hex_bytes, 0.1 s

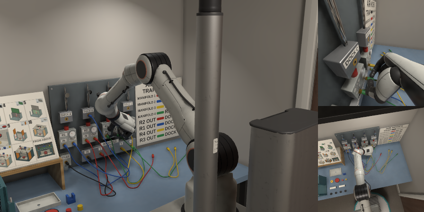R -220 556 1564, -36 84 40, 85 11 52, 0, tips 24 53 155, 26 79 157, 10 64 89, -14 61 79, -31 59 72. Base. Camera 689, 0 25 97, 100 1 0

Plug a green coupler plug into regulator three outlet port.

8027F47FE800800800FFF80E8287E780C7DB7E3800800800800800800800800800800800800
